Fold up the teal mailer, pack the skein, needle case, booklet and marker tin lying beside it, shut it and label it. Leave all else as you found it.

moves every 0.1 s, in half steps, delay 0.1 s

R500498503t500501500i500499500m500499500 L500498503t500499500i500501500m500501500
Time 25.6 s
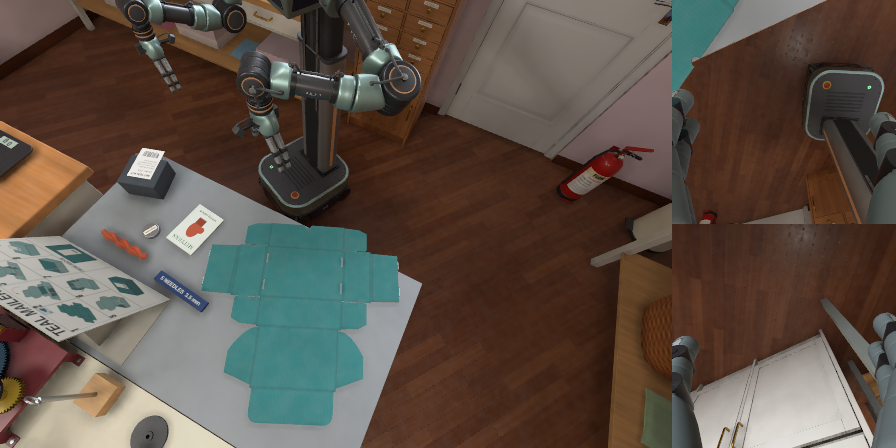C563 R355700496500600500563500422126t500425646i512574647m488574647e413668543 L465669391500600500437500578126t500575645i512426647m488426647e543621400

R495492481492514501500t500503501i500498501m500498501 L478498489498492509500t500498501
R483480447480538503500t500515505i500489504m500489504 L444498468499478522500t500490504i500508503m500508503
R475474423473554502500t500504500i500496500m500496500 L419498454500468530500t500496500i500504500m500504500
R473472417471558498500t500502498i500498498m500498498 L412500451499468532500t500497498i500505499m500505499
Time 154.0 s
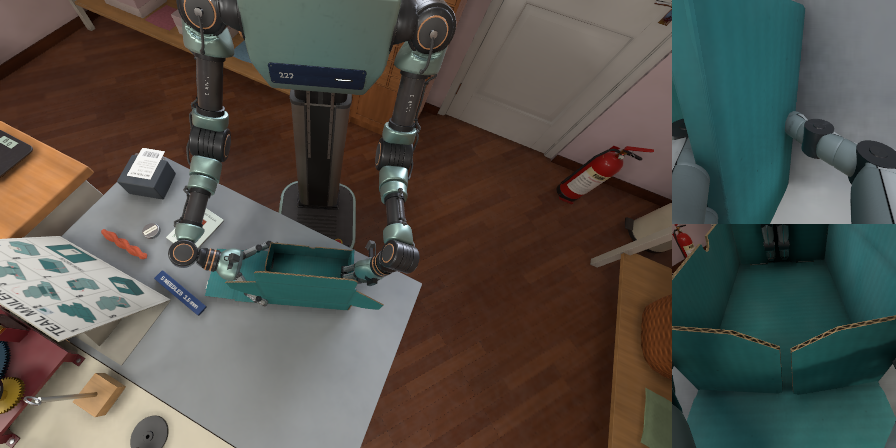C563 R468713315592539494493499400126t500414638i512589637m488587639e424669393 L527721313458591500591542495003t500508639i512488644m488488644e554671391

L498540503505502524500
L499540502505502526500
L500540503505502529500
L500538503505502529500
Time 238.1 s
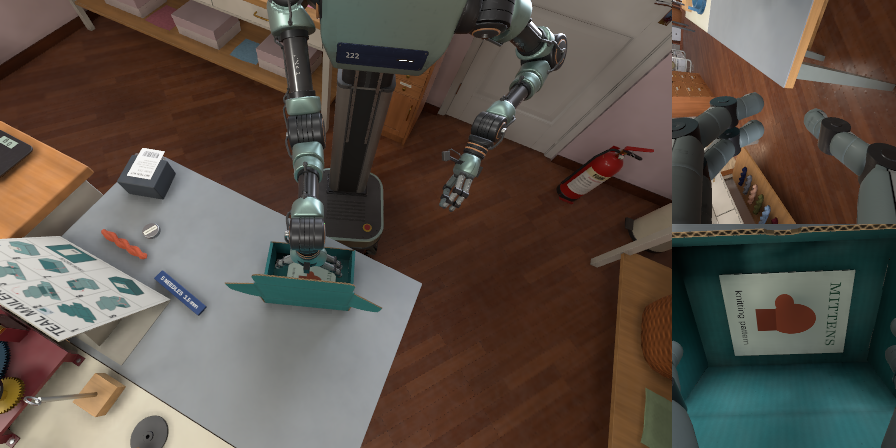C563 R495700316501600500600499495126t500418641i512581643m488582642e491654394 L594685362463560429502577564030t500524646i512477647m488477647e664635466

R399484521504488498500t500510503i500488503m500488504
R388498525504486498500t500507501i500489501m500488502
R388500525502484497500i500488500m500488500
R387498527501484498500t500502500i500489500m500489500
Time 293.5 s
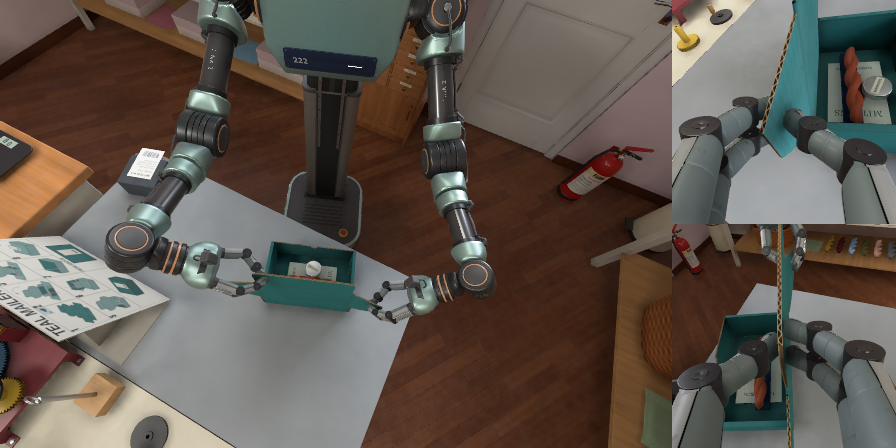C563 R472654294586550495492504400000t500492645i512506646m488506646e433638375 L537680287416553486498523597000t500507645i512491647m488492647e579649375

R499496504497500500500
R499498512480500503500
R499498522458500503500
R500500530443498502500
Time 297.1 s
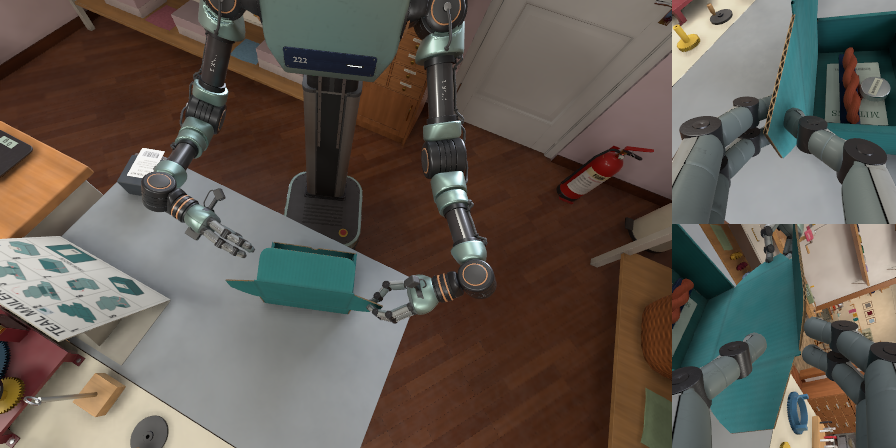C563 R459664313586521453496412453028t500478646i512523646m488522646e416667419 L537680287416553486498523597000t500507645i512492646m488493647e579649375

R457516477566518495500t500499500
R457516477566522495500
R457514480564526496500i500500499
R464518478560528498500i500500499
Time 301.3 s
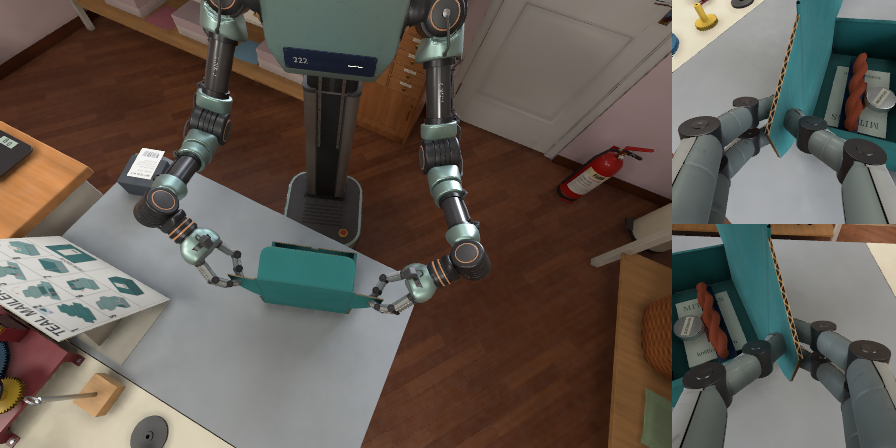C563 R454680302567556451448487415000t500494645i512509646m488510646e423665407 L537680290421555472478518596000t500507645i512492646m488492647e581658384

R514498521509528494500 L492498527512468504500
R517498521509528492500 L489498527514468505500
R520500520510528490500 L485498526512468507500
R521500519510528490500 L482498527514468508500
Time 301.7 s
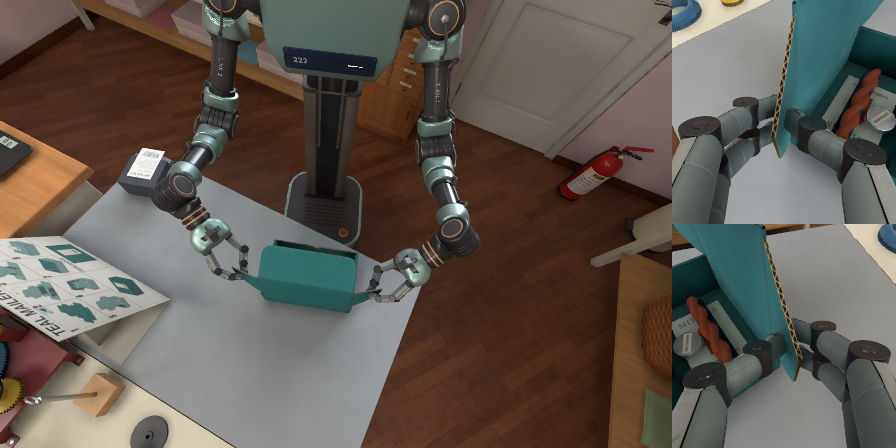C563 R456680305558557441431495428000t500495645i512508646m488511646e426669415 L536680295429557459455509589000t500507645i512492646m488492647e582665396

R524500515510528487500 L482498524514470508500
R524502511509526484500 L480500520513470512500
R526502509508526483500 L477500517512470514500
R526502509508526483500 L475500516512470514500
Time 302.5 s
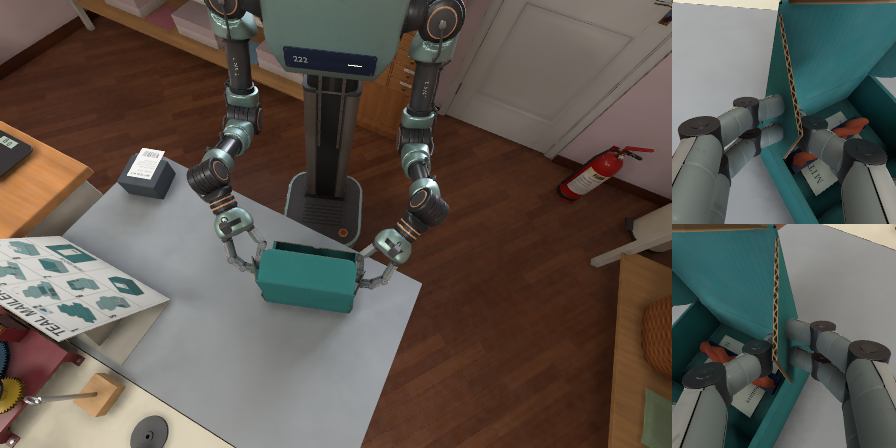C563 R464680309544555429410519460000t500494645i512508645m488509645e442675425 L529680302441555440422483561000t500508646i512493645m488494646e571673411

R524504498510522477500 L472502504515476519500
R524504498510522477500 L472502504514476521500
R521504499509518482500 L474502505514480518500
R516504499506508489500i500491497 L480502503510490513500t500481490
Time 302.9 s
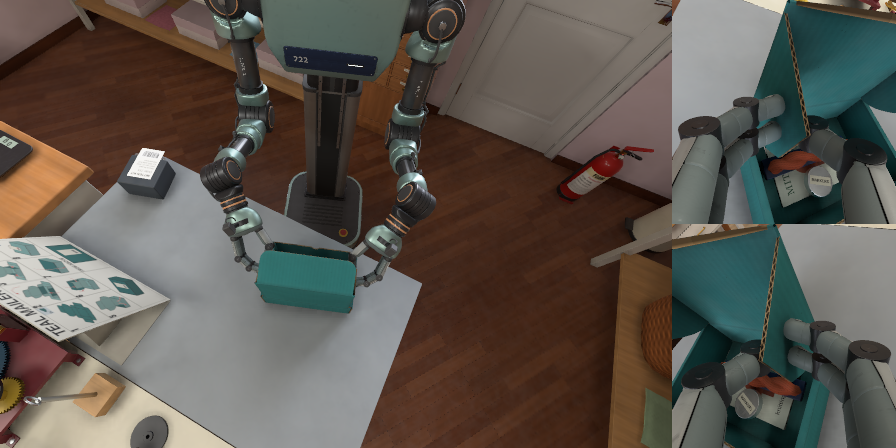C563 R468679309539553425409534477000t500492646i512508645m488510645e451675427 L525679303447553434415468543000t500509647i512493645m488491646e563675415

L486504502
hold
hold
R509514514496494499500 L489512517495506504500
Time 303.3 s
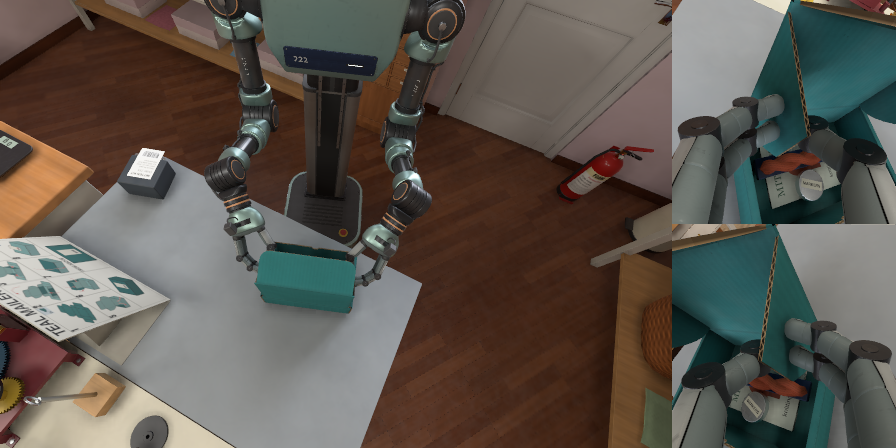C563 R468679309537554424409536480000t500492646i512508645m488511646e454675428 L525679303448554433415465538000t500509647i512492646m488490647e559675417

R510524530489494502500 L491522531489508502500
R511532538486492499500 L493532540486508502500i500511496m500517494
R509538537486492499500 L494536538485506504500
R509542532487494498500 L495540534486504505500
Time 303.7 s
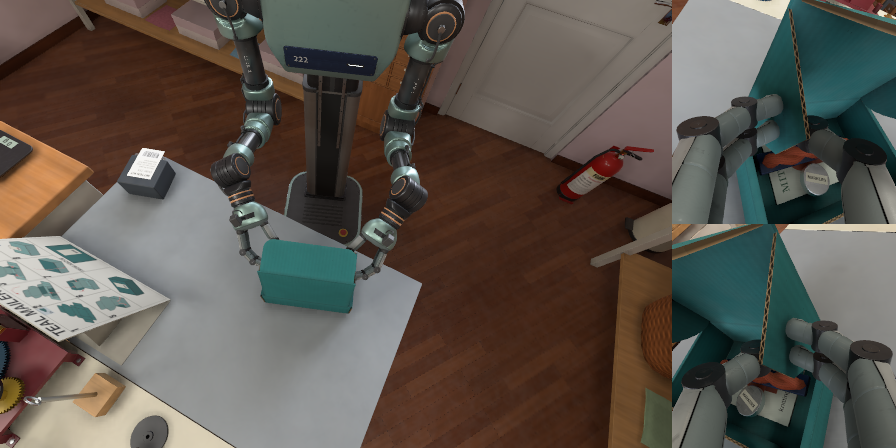C563 R469683315538547420408531475001t500493646i512509646m488511646e455676436 L525683309448547429415470543000t500508646i512491646m488490647e560676425

R508544529485494496500 L494542531486502505500
R507546528485496496500 L494544528486502505500
R506548525486498499500 L495548526486504505500
R506552522486498499500 L496550522486504505500
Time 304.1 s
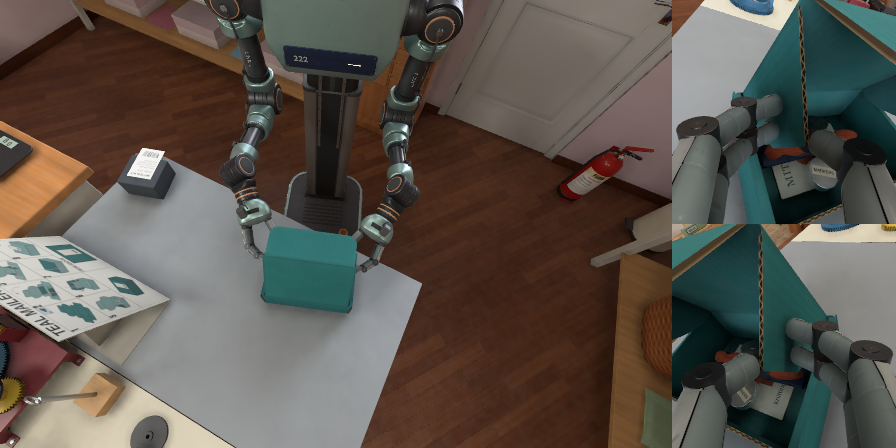C563 R469689320538536415408528471001t500493646i512509646m488512647e455676447 L525689315448536423415475546000t500508646i512491646m488490648e560676437

R505550516487498500500 L497548518488502503500m500518491
R503536510493498500500 L497534510493502502500
hold
hold
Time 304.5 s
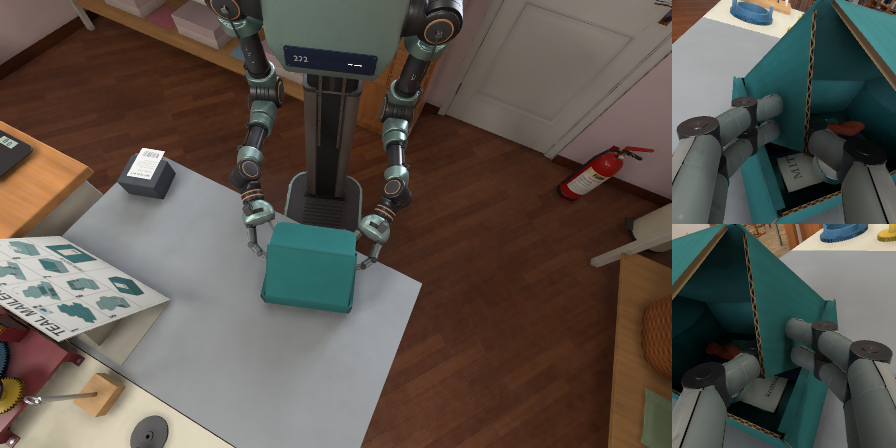C563 R470696323537528411408524469000t500493646i512509646m488512647e456675454 L526696318448528419415478547000t500508646i512492645m488490648e561676444

hold
Rt500509496i500495498m500492497
Rt500499500i500499500m500499500
Rt500498500i500501500m500502500
Rt500498500i500503500m500503500
Rt500497499i500504500m500504500 Li500510496m500518491
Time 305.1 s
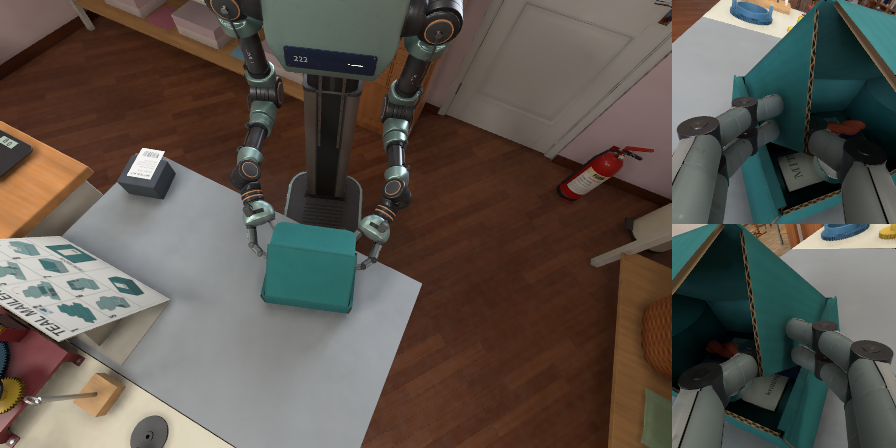C563 R470697323537529412408525469004t500490646i512510646m488513647e455675454 L526696318448528419415478547000t500508646i512492645m488490648e561676444

Rt500491500i500508501m500507500
Rt500492500i500509501m500507500 L494506501
Ri500508501m500506500
Ri500502500m500501500
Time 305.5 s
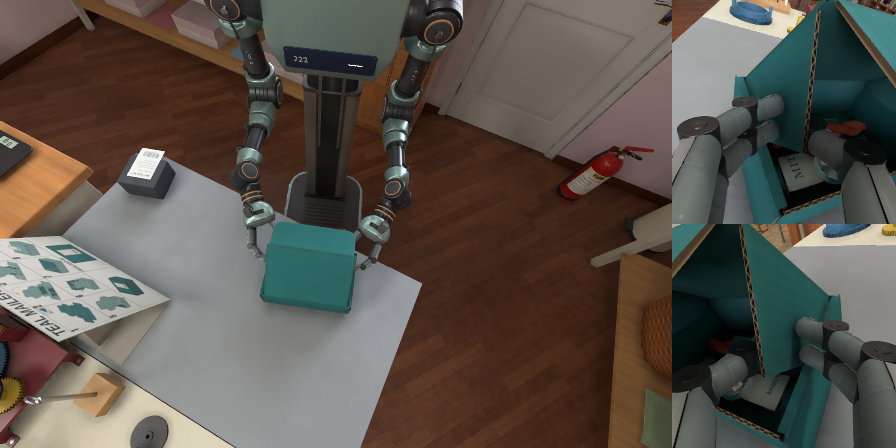C563 R470697323538529412408525468020t500483646i512518646m488520647e455676453 L526696317448528419415478547000t500508646i512492645m488490647e561676444

Ri500498500m500497500
R499498502i500497500m500495500
Li500509497m500519491
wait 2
R496496522t500498500i500501500m500500499
R491494541t500496500i500504500m500502499
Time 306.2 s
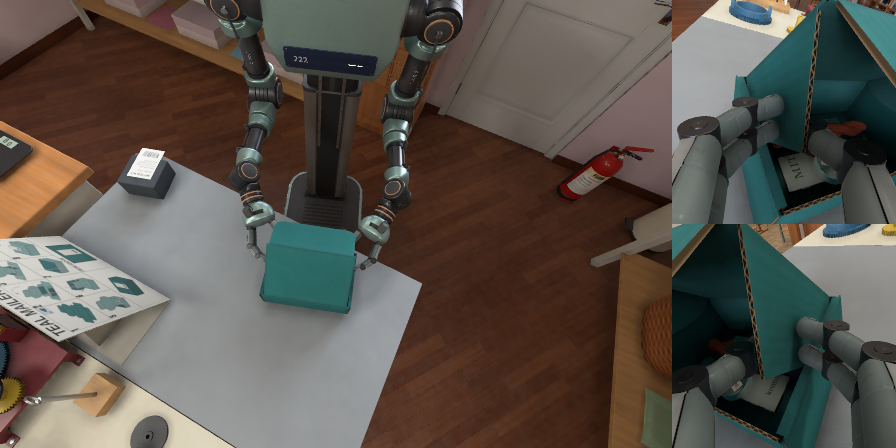C563 R470697324538529412408525468019t500482646i512517647m488519647e455676453 L526696317448528420415477547000t500508646i512492645m488490647e561676443

R488492552
R487488548t500497500m500503500
R480486543t500495500i500505500m500505500
R471482538500496500500t500496500i500504500
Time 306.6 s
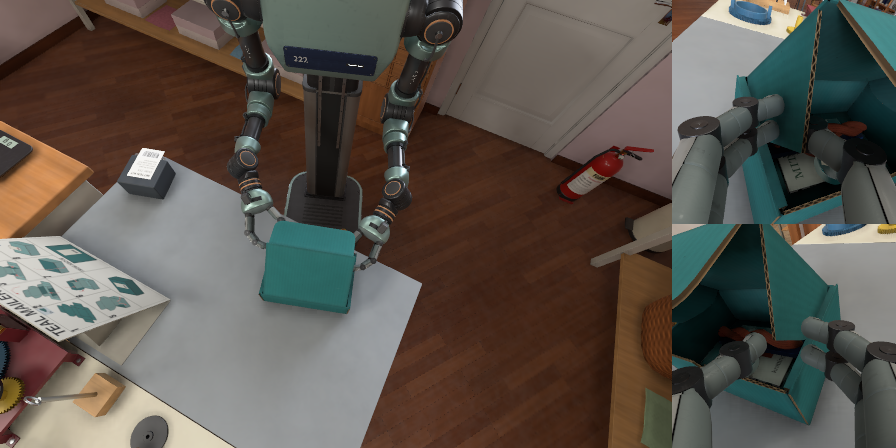C563 R467695334538530412408525468027t500477646i512521647m488521646e453674463 L526696317448528420415477548000t500508646i512492645m488490647e561676443

R467474527504480508500t500494500i500507500m500507500 Lt500482490i500508498
R461466518506462515500t500497500i500503500m500504500
R462464511508454519500t500493500i500507500m500507500
R465464506508452519500t500497500i500503500m500503500
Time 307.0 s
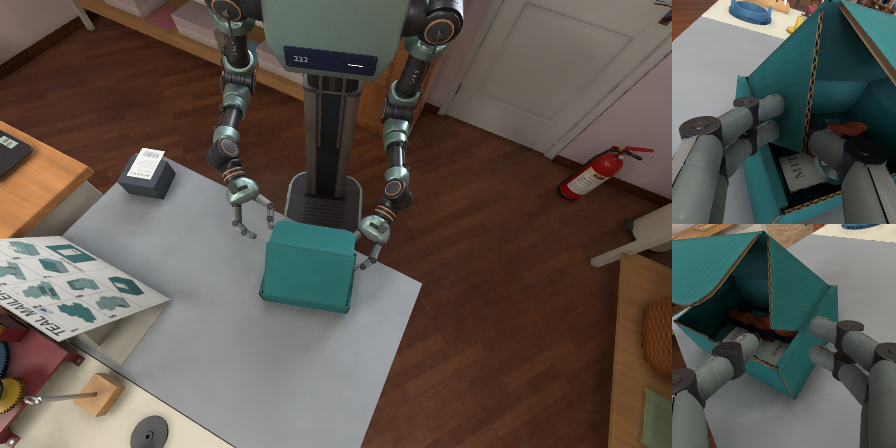C563 R461690339551536422414520453038t500472646i512527647m488527646e433672465 L526696317448528420415477548000t500508646i512493646m488490647e561676443

R485462494507452520500t500494500i500507500m500507500
R502458481507450520500t500497500i500503500m500504500
R513458472507452520500t500494500i500506500m500507500
R515458471508452519500t500497500i500503500m500503500
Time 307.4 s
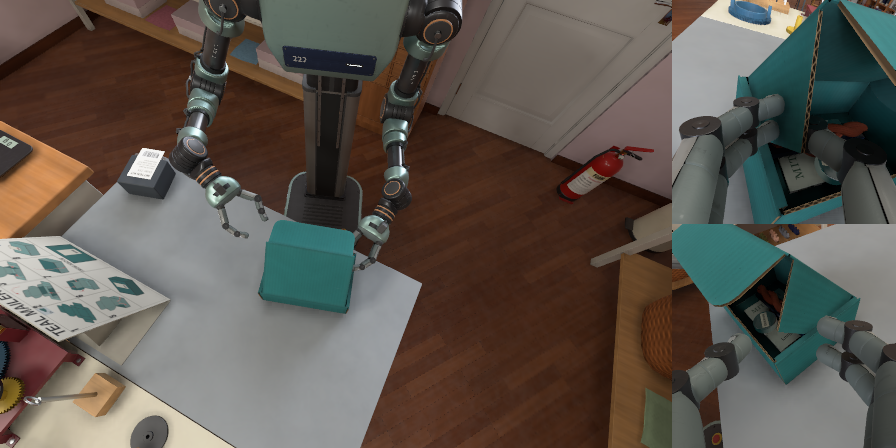C563 R458682337569548446434512426050t500466646i512533647m488533646e412669450 L525696317448528420415477548000t500508646i512493646m488490647e561676443

R515458471510452520500t500494500i500506500m500506500
R516460472509452522500t500496500i500504500m500503500
R529470469508454519500t500495500i500505500m500504500
R545480461507454518500t500498500i500502500
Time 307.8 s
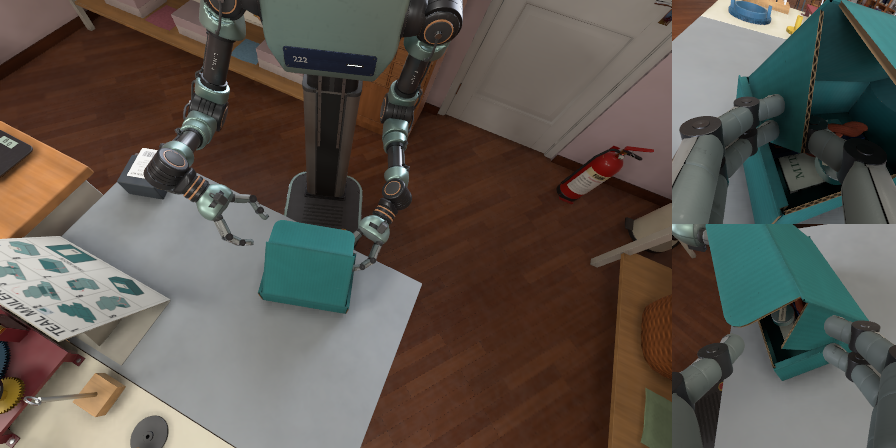C563 R462674332575561474461509408061t500460646i512538647m488538646e417669423 L525696317448528420415477548000t500508646i512493646m488490647e561676443

R559492455507456518500
R567498455505462516500
R545498474503476510500
R516498492 Li500506498m500520490
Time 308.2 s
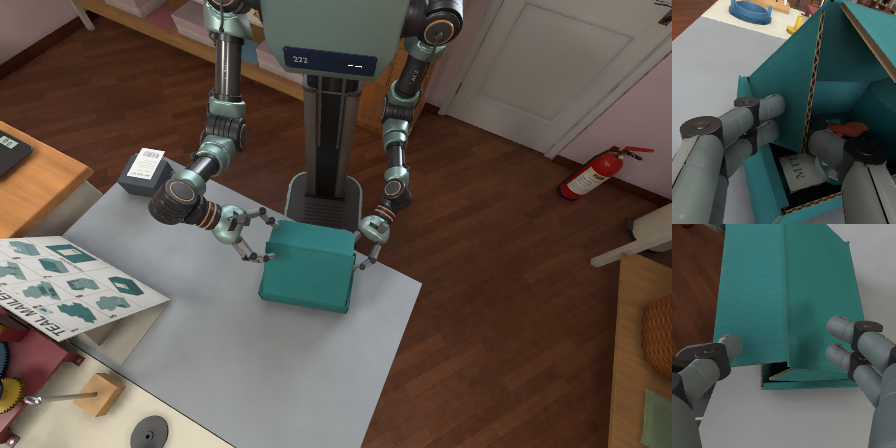C563 R474673323572570499489511401064t500459646i512540647m488540646e436663398 L526696317448528420415477548000t500508646i512493646m488490647e561676444

hold
hold
hold
hold
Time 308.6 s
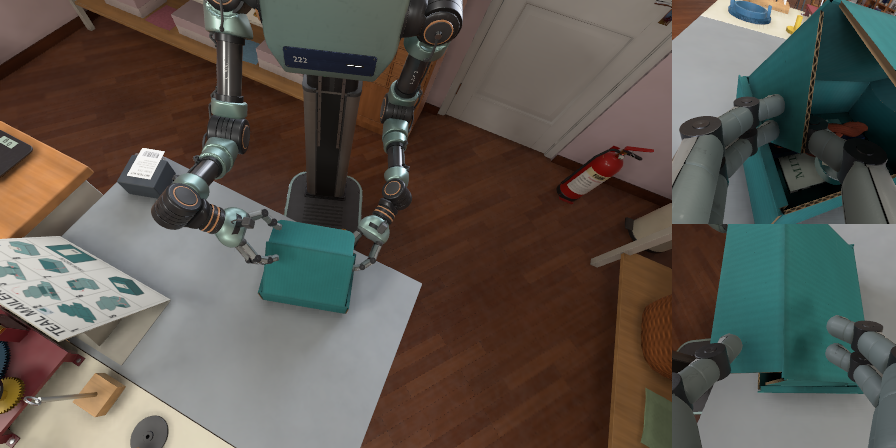C563 R474673322571570500490511401064t500459646i512540647m488540646e439661396 L525696317448528420415477548000t500508646i512493646m488490647e561676444

R504508511496502502500t500503500i500498500m500498500
R507518518492504504500t500507499i500495500m500495500
R507522520489506504500t500503500i500498500m500498500
R507522518488506503500t500509498i500493499m500493499
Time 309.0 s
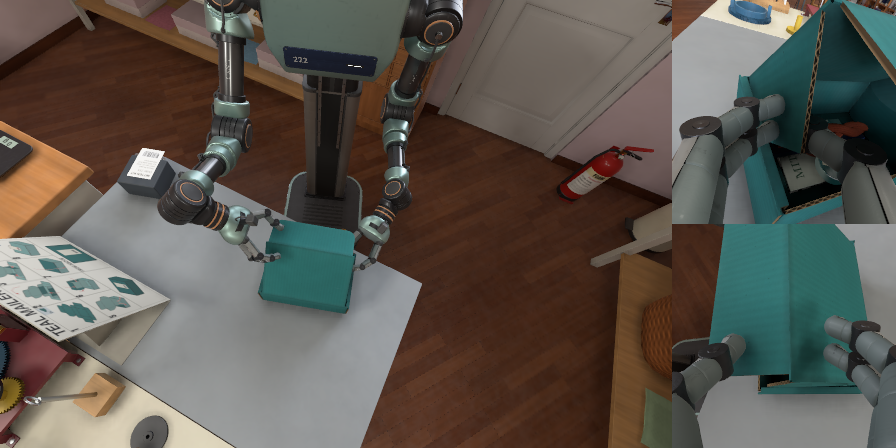C563 R475676324570571496488507401057t500463645i512537647m488538646e439663399 L525696317447528420415477548000t500508646i512493646m488490647e561676444

R503514512t500498500i500500499m500499500
R501504506i500501500
Rt500495501m500500501
hold
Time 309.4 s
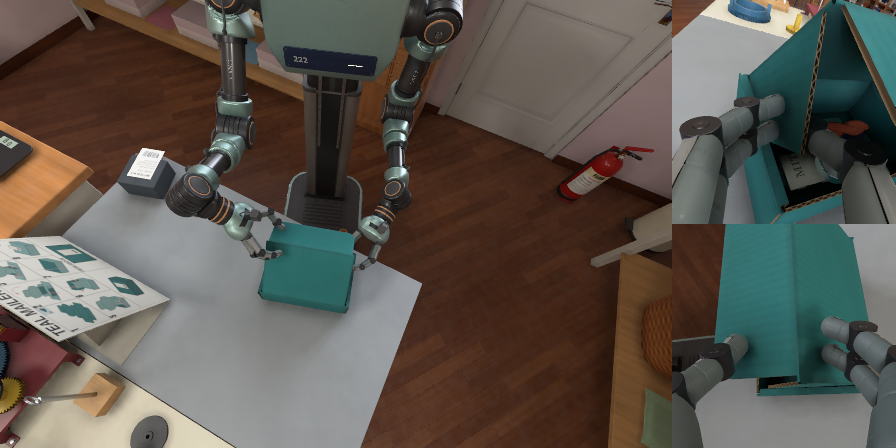C563 R475678326569572491486502401057t500463645i512536646m488537646e441667404 L525696317447528420415477548000t500508646i512493646m488490647e561676443

Rt500499500 Lt500486493i500504499m500516493
Lt500495498i500501500m500505498
Lt500501500i500499500m500499500
Rt500501500 Lt500502500i500498500m500498500
Lt500503500i500497500m500497500
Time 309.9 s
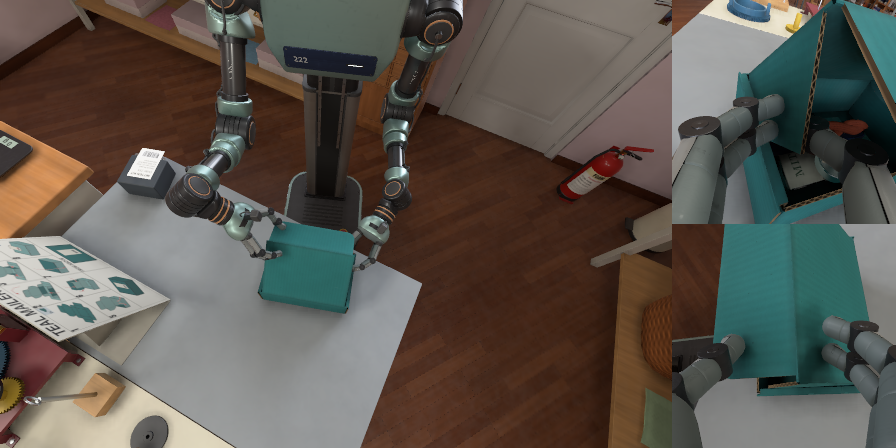C563 R476678326569572492486502401059t500461645i512536647m488537647e441667404 L525697317447529420415477548002t500510646i512492646m488488648e561676443

Lt500504499i500496500m500496499
Lt500508499i500490500m500493499
Rm500499500 Li500489501m500494499
Lt500504500i500494501m500497500
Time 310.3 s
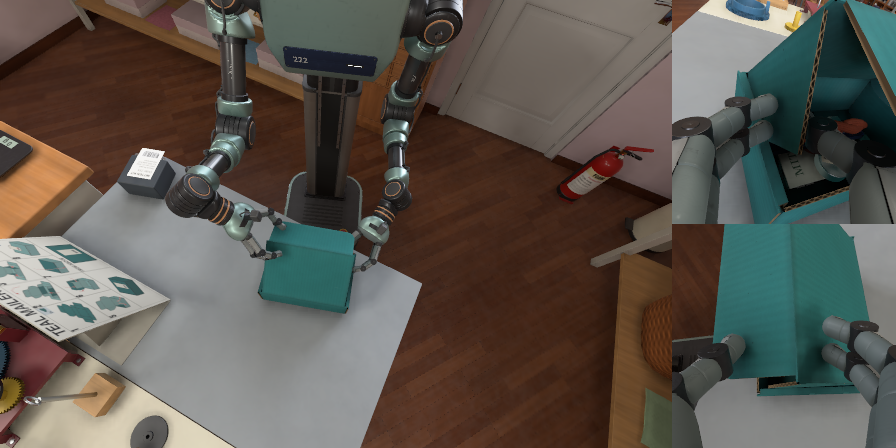C563 R475678326569572492486502401058t500462646i512536647m488537647e441667404 L525697317447529421416477548014t500516645i512485646m488483647e562676443

Li500500501m500501500
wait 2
Rt500501500m500499499 L502498504t500502500i500499500m500499500
L510496520
L517494538t500504500i500496500m500496500
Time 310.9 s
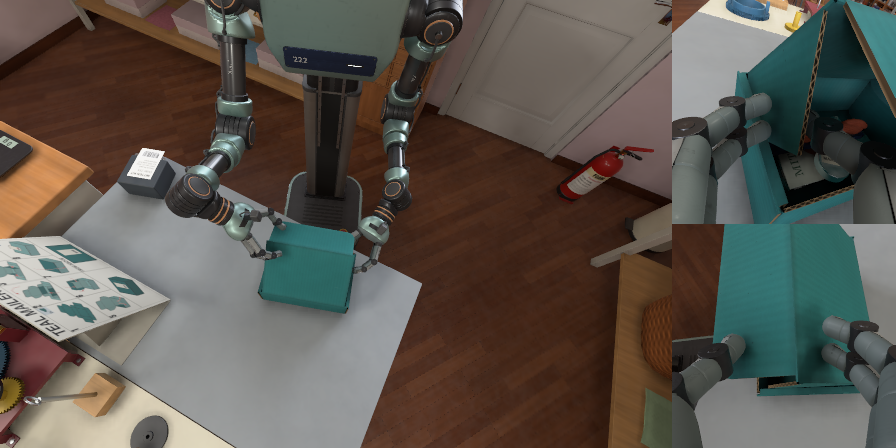C563 R475678326569572492486502401058t500462646i512536647m488537647e441667404 L525697317447529421416477548019t500518645i512483647m488483647e562676443

Rt500502500 L522490547
L523488545t500503500i500496500m500496500
L530486540t500505500i500495500m500495500
R500500503497500500500i500499500 L536484532498502496500t500504500
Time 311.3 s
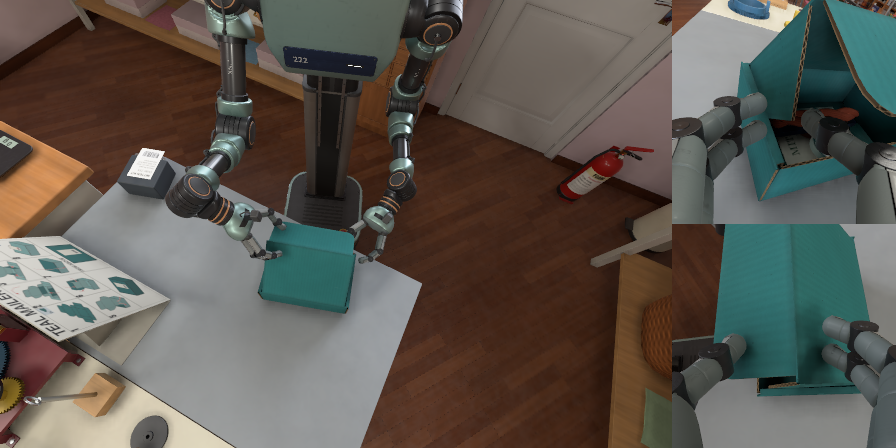C563 R476678326569572492486502401057t500462646i512536647m488537646e441667404 L529695326447529421415477548026t500522645i512479647m488479647e567675452

R500504503485500504500t500505499i500497499m500497500 L541484529496506479500
R502510504472500504500t500506499i500495499m500496500 L541484529492510461500i500499500
R501514506466500505500t500506499i500496500m500496500 L540486530488514453500
R500514507464500505500t500505499i500496500m500495500 L538488529489516452500
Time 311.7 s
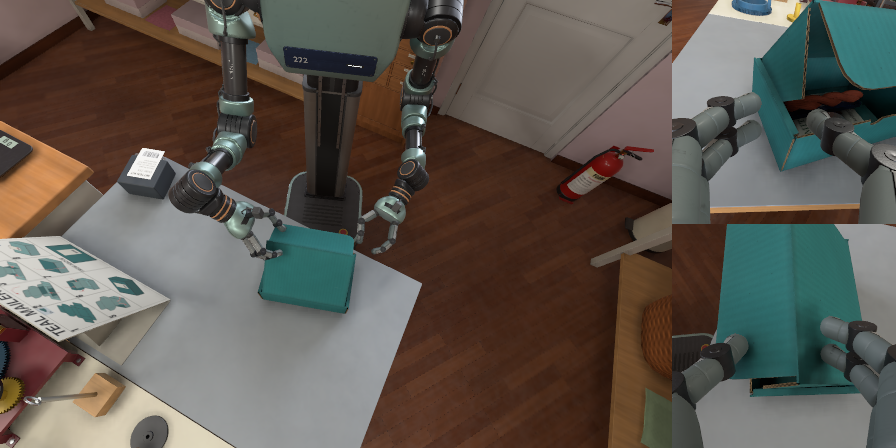C563 R476679326568572484486492401053t500465645i512534646m488536646e441669408 L538692332448535422415491552034t500526645i512475647m488475647e578672457

R501516506464500505500t500505500i500497500 L537488528489516452500t500499500m500501500
R500516503464500505500t500505500i500497500m500495500 L537488528486518452500i500502500
R499516504464500505500t500505500i500497500m500495500 L534488528486520452500i500501500
R501518506464500505500i500497500m500495500 L532488527488520453500
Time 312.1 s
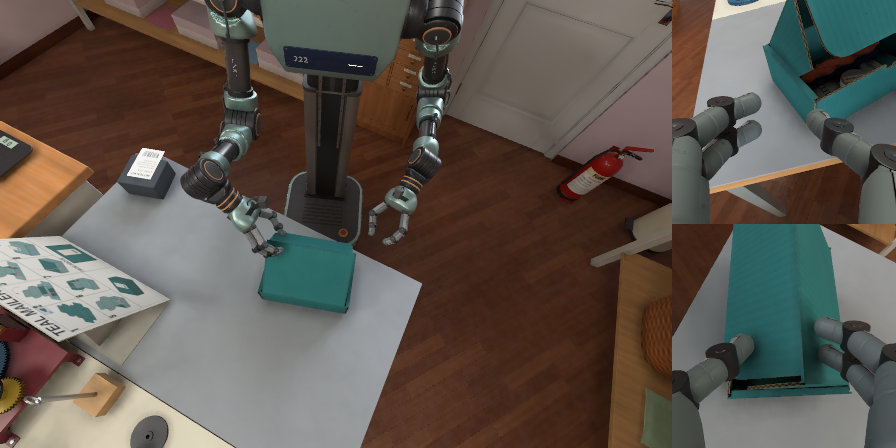C563 R476682327565568466487466407046t500469645i512530646m488533646e442673419 L546690338453545424425524561033t500526645i512475647m488475647e592668460

R501518506464502505500t500504500i500497500m500495500 L528488526487520455500
R501520506464502505500t500504500i500497500m500495500 L528488526487522455500m500501500
R501522508464500505500t500504500i500497500m500495500 L525486527485524456500
R501522508466500505500t500504500i500497500m500494500 L522488527485526456500
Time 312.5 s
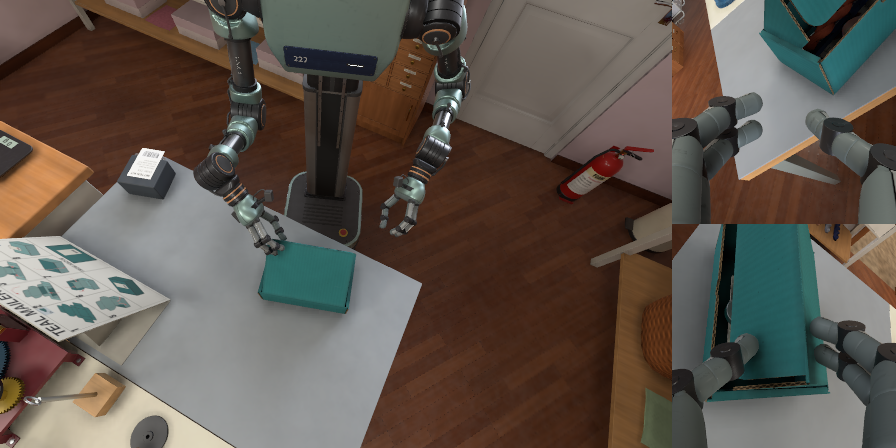C563 R476685327563559449488443419039t500472645i512527646m488530646e444676432 L553688344458553427449553568032t500525645i512476647m488476647e606660461

R500516507478500503500t500504499m500495499 L519488527486528459500
Rt500504499i500496499m500494499 L518488526486528459500t500499500i500501500
Rt500505499 L516488525485530461500
Rt500503499m500495499 L512488524485528464500
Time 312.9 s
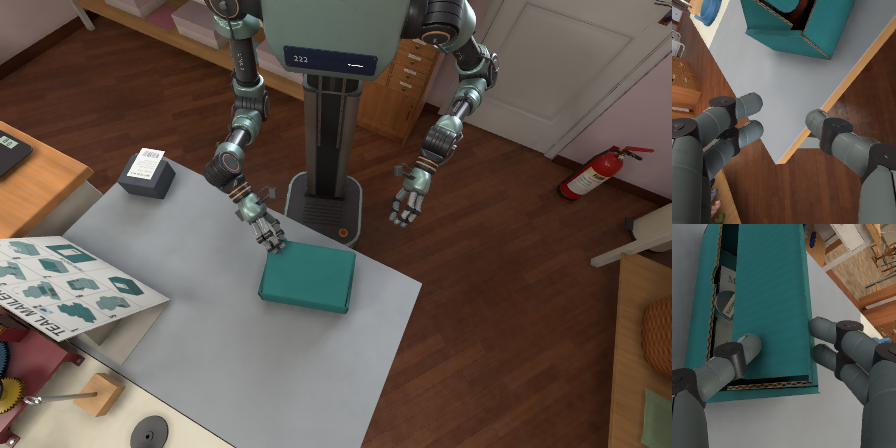C563 R476688328561552440490430429036t500474645i512526646m488529647e445677440 L557686349460558429482571568032t500525645i512476647m488477647e622648459

Rt500502500i500498500m500496499 L505492516491518478500
Rt500501500i500499500m500497499 L500496507496508492500
Rm500498500
Rt500500501i500499500
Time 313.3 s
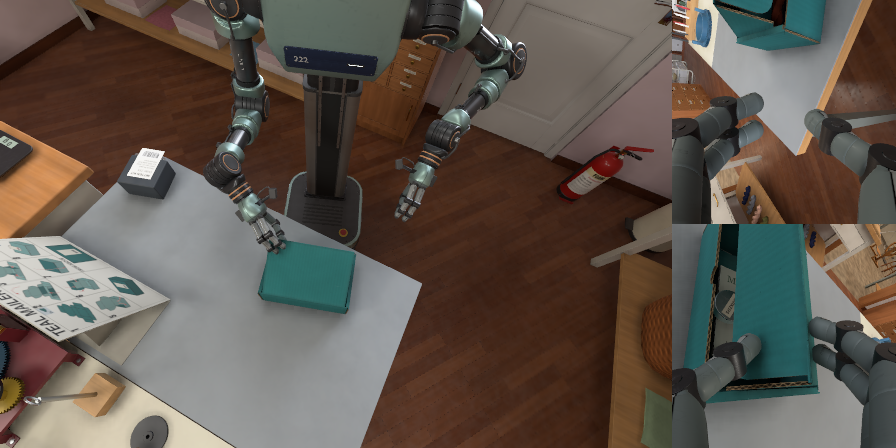C563 R476688328561552440490430429036t500474645i512526646m488528646e445677440 L559684353460560430504577563030t500524645i512477647m488477647e631637454

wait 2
Ri500499500
hold
Rt500500499i500500501 L497498500
hold
Ri500499500m500498500
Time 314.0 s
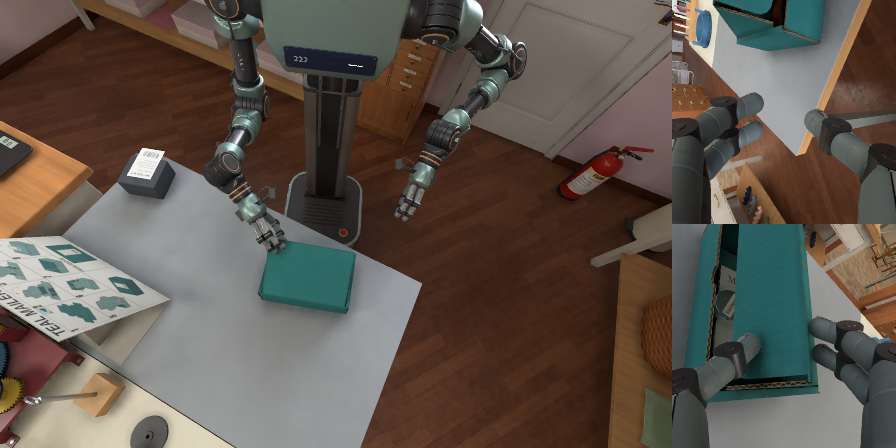C563 R476688328561552440490430429037t500473646i512526647m488529647e445677440 L559685353460560430504577563030t500524645i512477647m488477647e631637455

Ri500499499
R500502500498500499500
R502514504489500502500
R503528510478500503500
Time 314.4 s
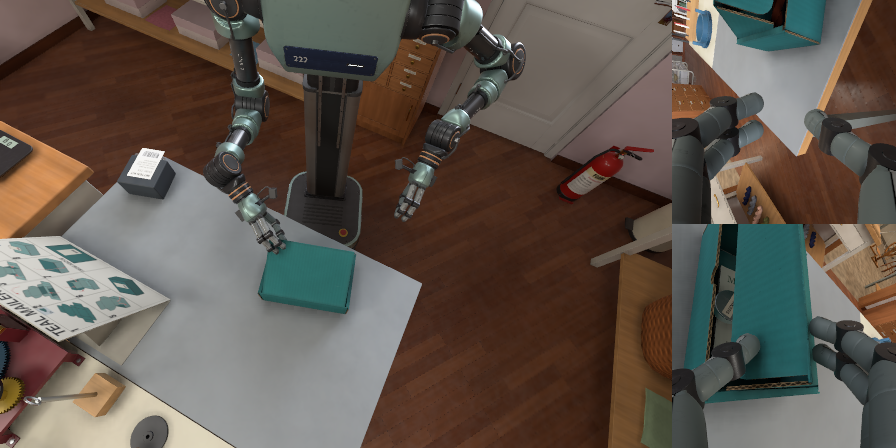C563 R476688328561551440490430430038t500473645i512527647m488529647e445677440 L559685353460560430504577563030t500524645i512477647m488477647e631638455

R502536514473500502500m500499500
R502534514478500503500t500499500i500501500m500501500
R503520512503500500500t500498500m500501500
R505502506531500496500i500501500
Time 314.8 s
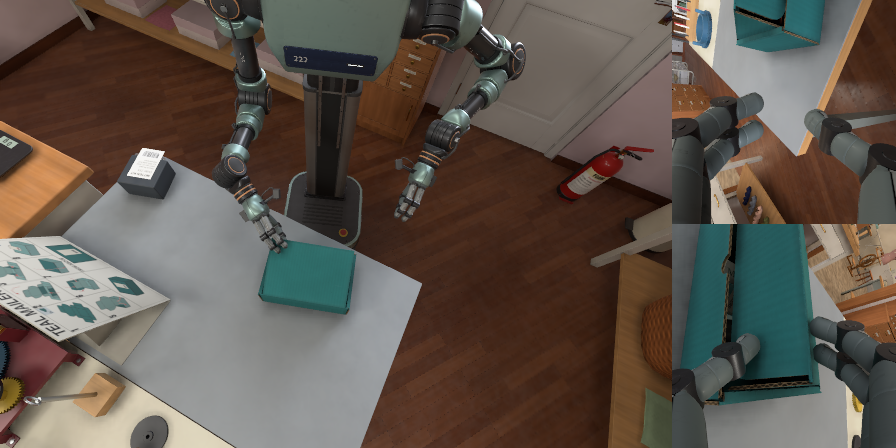C563 R477694331560543433492419442039t500473645i512527646m488530647e447676449 L559684353460560430504577563030t500524645i512477647m488477647e631638455

R504494505548500493500
R502498507553502493500
R501502508553500493500
R501504508550500493500m500496499
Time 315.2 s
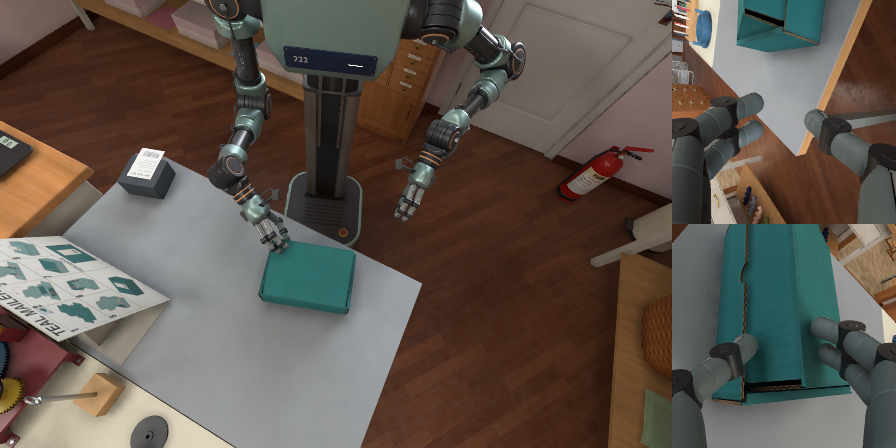C563 R477695332562558447488440421042t500471645i512528646m488533647e447677441 L559685352460560430504577563030t500524645i512477647m488477647e631638455

R500508507552500492500
R499514504553500493500m500495499
R499520502553498493500m500494499
R499524502548498493500m500493499
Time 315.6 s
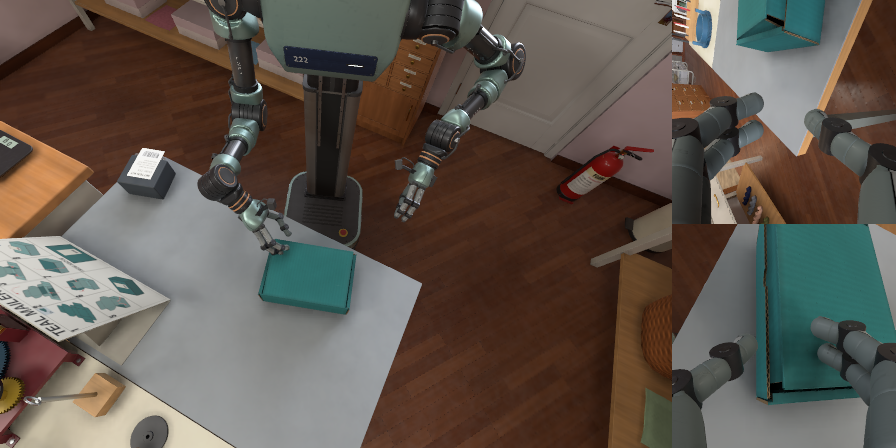C563 R478697334566570471486474405043t500471645i512528646m488534647e445675428 L559685352460560430504577563030t500524645i512477647m488477647e631638455

R499522504531500496500
R499516504m500495500
R498512506
R498510506
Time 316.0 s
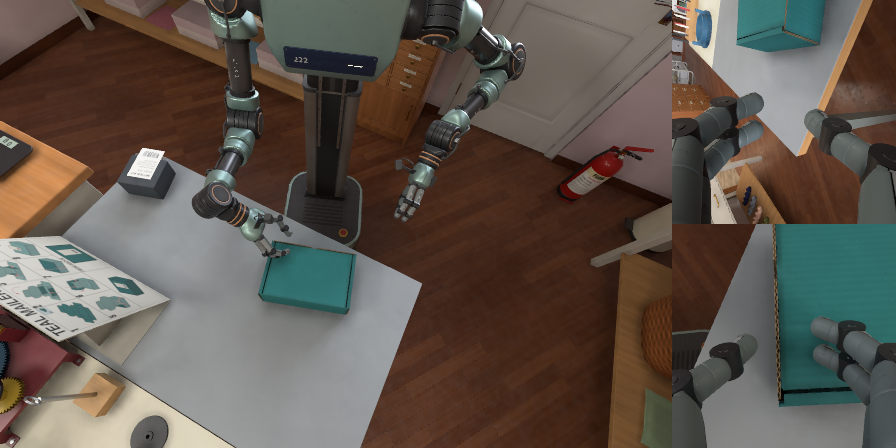C563 R478700334568572487486496401041t500471645i512528646m488530646e444673419 L559685352460560430504577563030t500524645i512477647m488477647e631637455

R488488509m500496501
R474460515
R457446523i500501500
R445450536m500501500
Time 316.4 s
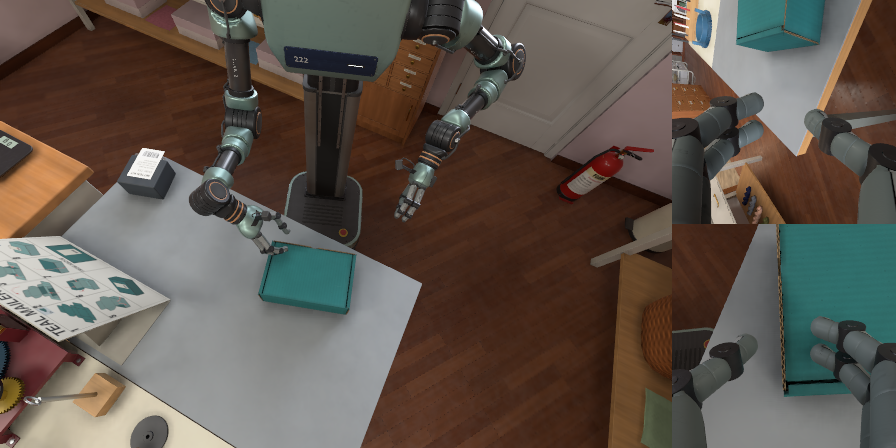C563 R476697335568572488485497401040t500471645i512528646m488527647e441673420 L559685352460560430504577564030t500524645i512477647m488477647e631638455

R439460544t500499501
R439462541
R461476525
R484490511
